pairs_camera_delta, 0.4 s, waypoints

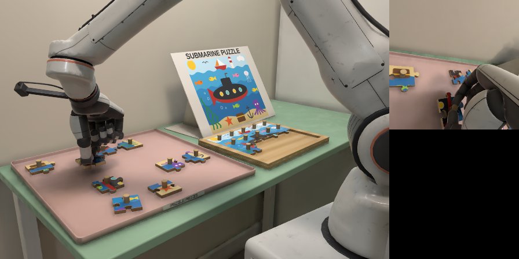R -253 78 891, 1 95 30, 2 -30 95, 0, tips 25 50 154, 26 80 156, 9 62 95, -14 58 85, -30 58 76. Base. Camera 374, -1 -95 -30

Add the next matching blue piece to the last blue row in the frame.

position x=+79 y=-35 z=+18 rotation rx=+0.2 ry=+15.0 rz=+4.1 thumb thumb_x=+1 thumb_y=+4 thumb_z=-2 index index_x=+1 index_y=-4 index_z=-2 middle middle_x=+0 middle_y=+2 middle_z=-5 ring ring_x=+0 ring_y=+2 ring_z=-5 little little_x=+0 little_y=+2 little_z=-4 | base forward=+0 left=+0 turn_left=+0.0
